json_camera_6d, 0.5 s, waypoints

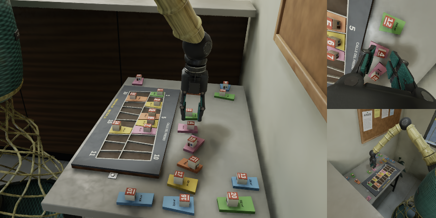R 95 13 947, -2 87 49, 100 6 -7, 40. Base. Camera 541, 1 -87 -49
{"arm": {"position": [0.095, 0.013, 0.947], "rotation": [0.089, -0.485, 0.870, 0.996, 0.061, -0.068], "gripper": 0.040}, "base": [0.000, 0.000, 0.000]}

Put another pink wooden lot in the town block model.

{"arm": {"position": [0.094, 0.045, 0.964], "rotation": [0.092, -0.486, 0.869, 0.996, 0.062, -0.070], "gripper": 0.040}, "base": [0.000, 0.000, 0.000]}
